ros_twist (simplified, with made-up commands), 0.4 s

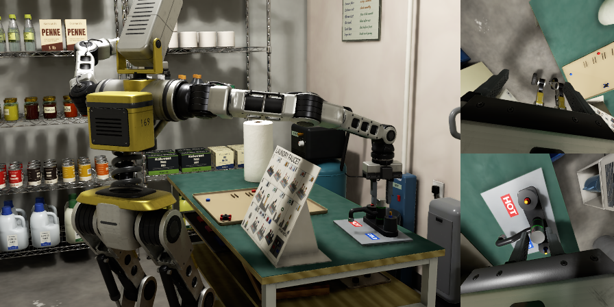R 325 -688 103, 0 0 -100, 51 -86 0, 35. L 511 264 410, 0 0 -100, 2 -100 0, 110. Base. Camera -1357 -988 581, 88 43 -19, 44 -90 -2

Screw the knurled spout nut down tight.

right_twist: {linear: {x: 0.000, y: -0.001, z: 0.000}, angular: {x: 0.00, y: 0.00, z: 2.09}}
right_gripper: {position: 0.035}
left_twist: {linear: {x: 0.000, y: 0.000, z: 0.000}, angular: {x: 0.00, y: 0.00, z: 0.00}}
left_gripper: {position: 0.110}
cmd_vel: {linear: {x: 0.000, y: 0.000}, angular: {z: 0.000}}
